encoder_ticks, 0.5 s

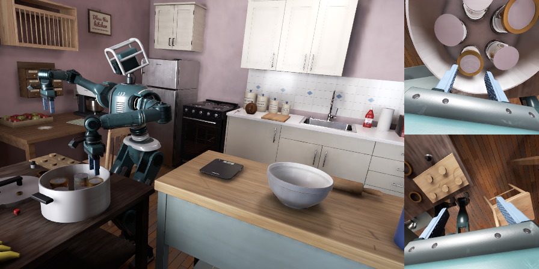R joints 129 63 -115 111 110 -95 45, 398 -299 287, -1 0 -100, 0 -100 0, 100. L joints 102 69 -108 94 -86 83 -164, 456 408 154, 0 0 -100, -14 -99 0, 57. Torso joints 401. Base. Camera 923 1426 633, -72 -64 -27, -68 73 8
3515,2766,744,3315,3298,972,2563,100,3214,2833,814,3118,1070,2995,183,57,401,0,0,2048

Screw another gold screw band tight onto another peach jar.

3514,2767,743,3316,3297,973,2563,100,3272,2747,815,3279,1104,3013,776,86,401,0,0,2048
